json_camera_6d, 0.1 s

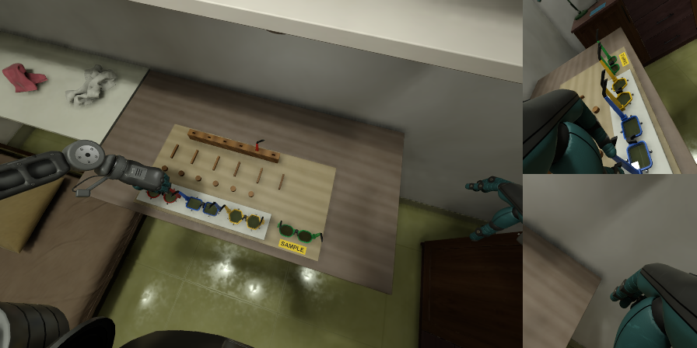R 477 81 483, 0 36 93, 30 -89 35, 96, tips 15 -12 123, 21 106 124, 4 106 125, -13 107 122. L -316 53 681, 0 36 93, -99 -9 4, 5, tips 15 -33 124, 16 -62 125, 7 -44 74, -10 -40 66. Base. Head 17 69. Camera 821, 0 -36 -93
{"right": {"position": [0.477, 0.081, 0.483], "rotation": [-0.955, -0.276, 0.107, 0.296, -0.891, 0.345], "gripper": 0.096, "thumb": [0.015, -0.012, 0.123], "index": [0.021, 0.106, 0.124], "middle": [0.004, 0.106, 0.125], "ring": [-0.013, 0.107, 0.122]}, "left": {"position": [-0.316, 0.053, 0.681], "rotation": [-0.102, 0.927, -0.362, -0.995, -0.095, 0.038], "gripper": 0.005, "thumb": [0.015, -0.033, 0.124], "index": [0.016, -0.062, 0.125], "middle": [0.007, -0.044, 0.074], "ring": [-0.010, -0.040, 0.066]}, "base": [0.000, 0.000, 0.000], "head": [0.301, 1.201]}

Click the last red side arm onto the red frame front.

{"right": {"position": [0.477, 0.082, 0.483], "rotation": [-0.955, -0.276, 0.107, 0.296, -0.890, 0.346], "gripper": 0.096, "thumb": [0.015, -0.012, 0.123], "index": [0.021, 0.106, 0.124], "middle": [0.004, 0.106, 0.125], "ring": [-0.013, 0.107, 0.122]}, "left": {"position": [-0.312, 0.046, 0.669], "rotation": [-0.080, 0.928, -0.363, -0.997, -0.074, 0.030], "gripper": 0.009, "thumb": [0.015, -0.030, 0.124], "index": [0.015, -0.064, 0.125], "middle": [0.007, -0.044, 0.074], "ring": [-0.010, -0.040, 0.066]}, "base": [0.000, 0.000, 0.000], "head": [0.301, 1.201]}
